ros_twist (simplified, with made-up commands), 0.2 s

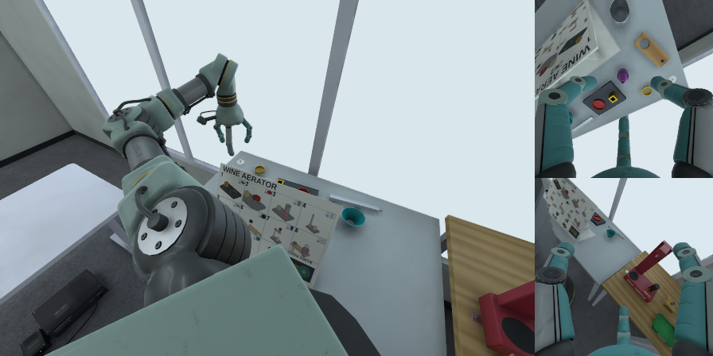R 361 -294 438, 39 82 -42, 89 -46 -5, 142, tips 0 -82 147, 71 41 147, -71 41 147. L 230 681 261, 1 0 -100, -53 85 -1, 85, tips 0 51 146, 44 -25 147, -44 -25 146. Base. Head 63 44. Camera 60 75 688, 32 64 -70, 89 -45 0

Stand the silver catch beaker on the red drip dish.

right_twist: {linear: {x: 0.000, y: 0.000, z: 0.000}, angular: {x: 0.00, y: 0.00, z: 0.00}}
right_gripper: {position: 0.142}
right_thumb: {thumb_x: 0.000, thumb_y: 0.000, thumb_z: 0.000}
right_index: {index_x: 0.000, index_y: 0.000, index_z: 0.000}
right_middle: {middle_x: 0.000, middle_y: 0.000, middle_z: 0.000}
left_twist: {linear: {x: -0.226, y: -0.026, z: 0.034}, angular: {x: 0.01, y: -0.01, z: 0.23}}
left_gripper: {position: 0.086}
left_thumb: {thumb_x: 0.000, thumb_y: 0.000, thumb_z: 0.000}
left_index: {index_x: 0.000, index_y: 0.000, index_z: 0.000}
left_middle: {middle_x: 0.000, middle_y: 0.000, middle_z: 0.000}
cmd_vel: {linear: {x: 0.000, y: 0.000}, angular: {z: 0.00}}
head: {pan: 0.00, tilt: 0.00}
